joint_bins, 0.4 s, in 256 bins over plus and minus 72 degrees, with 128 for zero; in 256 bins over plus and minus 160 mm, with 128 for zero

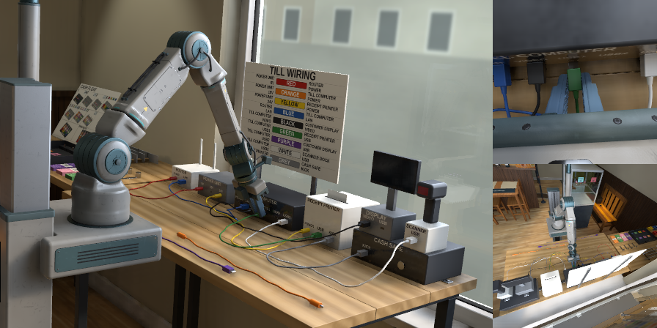R joints -8 38 -4 115 -42 -1 47, 622 45 857, 47 2 -88, 3 -100 0, 16. Torso joints 521. Base. Camera -694 -1531 1410, 61 77 -19, 79 -61 7

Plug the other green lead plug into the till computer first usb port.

131 130 131 125 128 130 127 0 128 128 128 128
